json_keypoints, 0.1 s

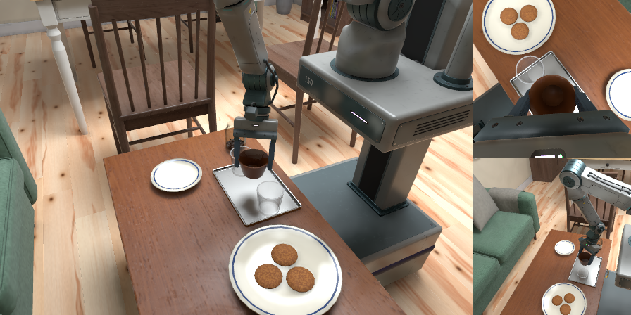R 353 -12 106, 20 34 -92, 85 -53 -1, 77. Camera 690 623 683, -33 -72 -61, -91 41 1
{"arm": {"points": [328.7, -53.1, 215.9, 312.3, 13.7, 106.3, 394.4, -37.2, 105.5]}}

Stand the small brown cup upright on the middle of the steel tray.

{"arm": {"points": [323.2, -59.1, 196.6, 309.1, 4.9, 87.2, 384.1, -38.5, 86.4]}}
